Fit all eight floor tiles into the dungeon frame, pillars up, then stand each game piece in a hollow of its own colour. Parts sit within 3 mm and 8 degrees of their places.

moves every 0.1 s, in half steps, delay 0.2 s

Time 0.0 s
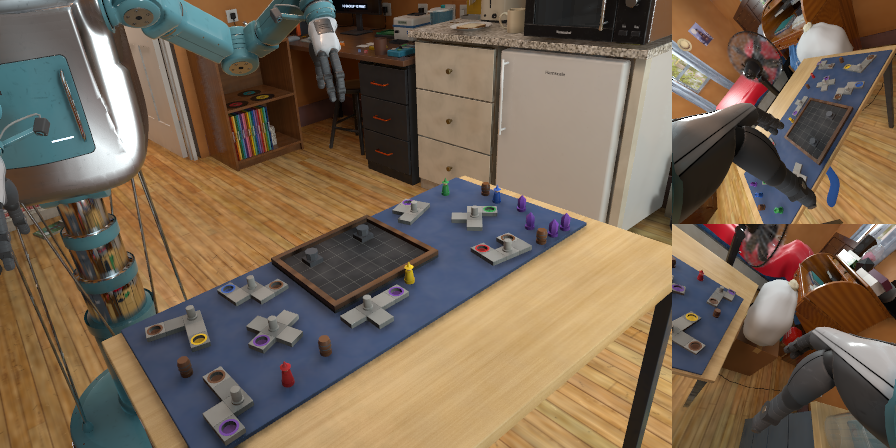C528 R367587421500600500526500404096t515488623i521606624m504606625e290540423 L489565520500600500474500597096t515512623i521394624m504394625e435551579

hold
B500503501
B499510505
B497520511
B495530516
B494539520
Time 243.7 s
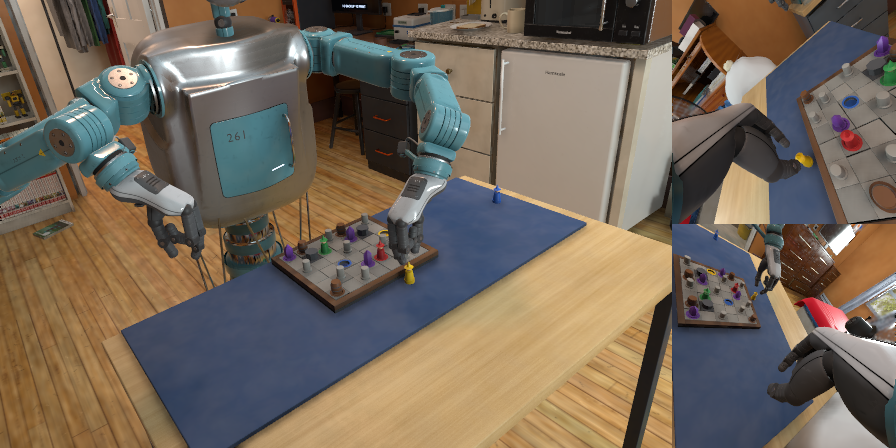C528 R430597422500600500596500471012t515528624i515567626m507543574e344571455 L519621444500600500563500578013t515473624i515433625m506456574e535566531

L498532499
L500530500
L500524500
L500516500
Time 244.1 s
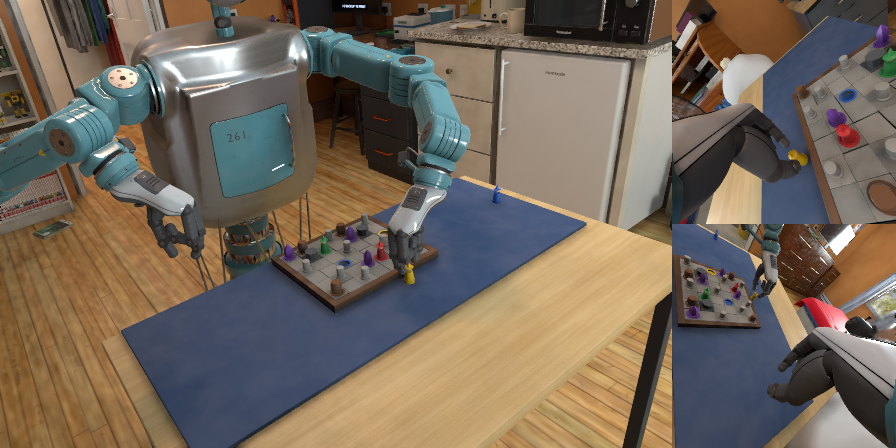C528 R430597422500600500596500471012t515528624i515567626m507543574e344571455 L519627444500600500563500578014t515473624i515433625m506456574e533569531

L500508500
hold
hold
L500500500t500498500i500503500
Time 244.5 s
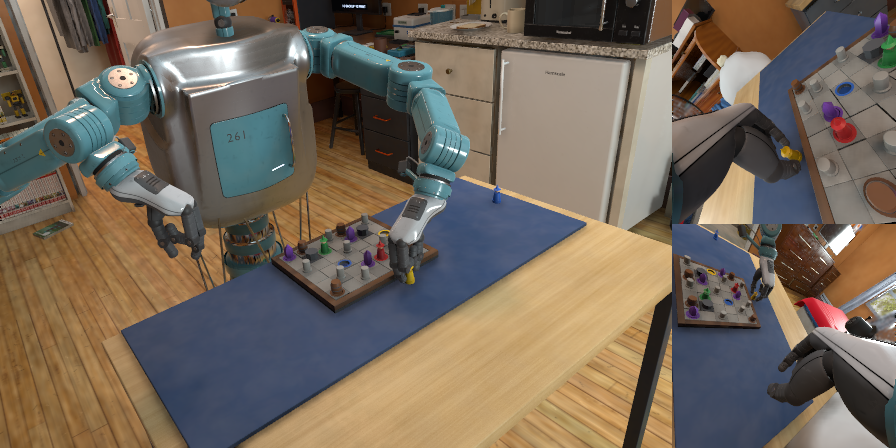C528 R430597422500600500596500471012t515528624i515567626m507543574e344571455 L519631444500600500563500578014t515473624i515433625m506456574e533571531

Lt500496500i500505500
Li500505500
Lt500496500i500505500
Lt500497500i500505500
Lt500497500i500505500
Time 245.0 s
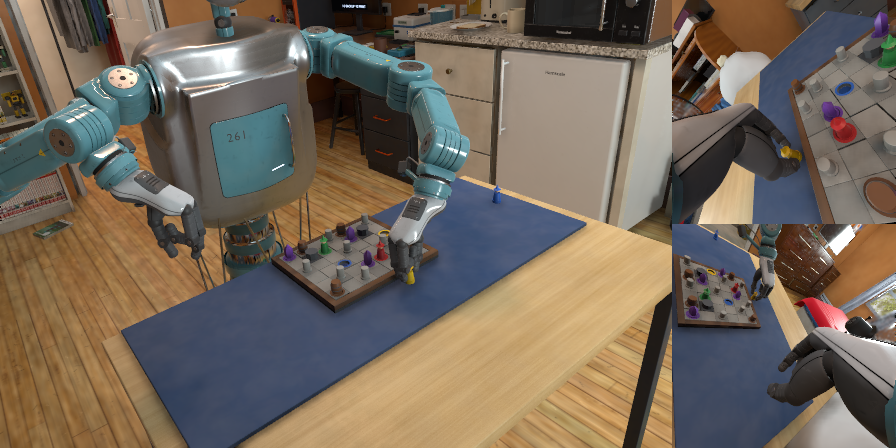C528 R430597422500600500596500471012t515528624i515567626m507543574e344571455 L519631444500600500563500578008t515470624i516438626m506456574e533571531

Lt500497500i501506500
Lt500499500i500502499
Lt500496499i501506498m500500498
Lt501495498m500500497
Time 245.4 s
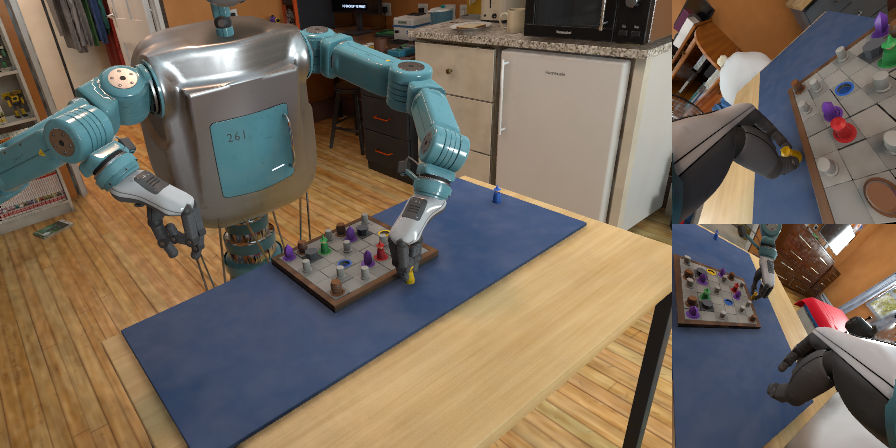C528 R430597422500600500596500471012t515528624i515567626m507543574e344571455 L519631444500600500563500578004t515468624i516442626m506456574e533571531

Lt501493498i501506498m500500497
L500496500m500500497
L500490500m500500497e503486500
L499472507500498500500m500500497
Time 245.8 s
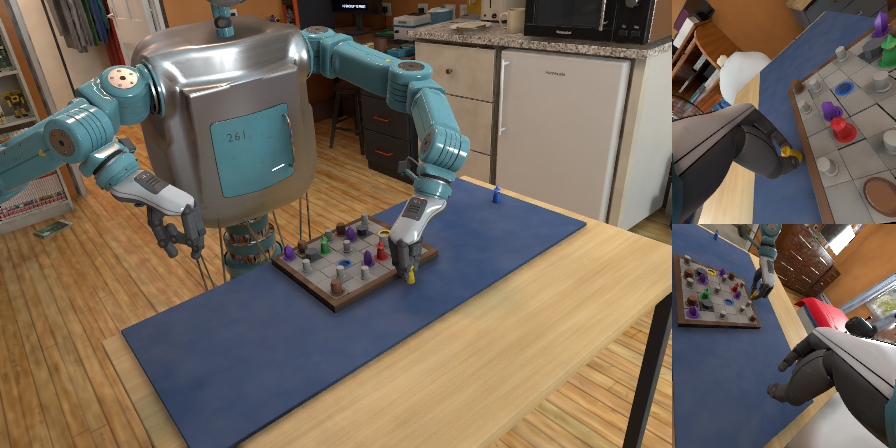C528 R430597422500600500596500471012t515528624i515567626m507543574e344571455 L519631444500600500563500578003t515468624i516443625m506456571e533571531

L498456519500494500500
L492444542500484500500m500500497
L488442567500474500500
L484452592500466500500
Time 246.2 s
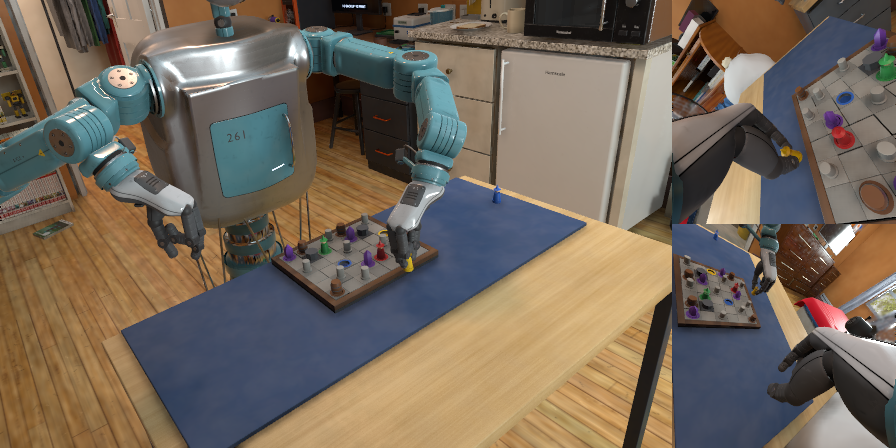C528 R430597422500600500596500471012t515528624i515567626m507543574e344571455 L518624447500600500560500580003t515467624i516443625m506456568e536567533

L479468605502460501500
L476488608502460501500e543446587
L477504604502462501500e530466575
L480522584500468503500e523494558
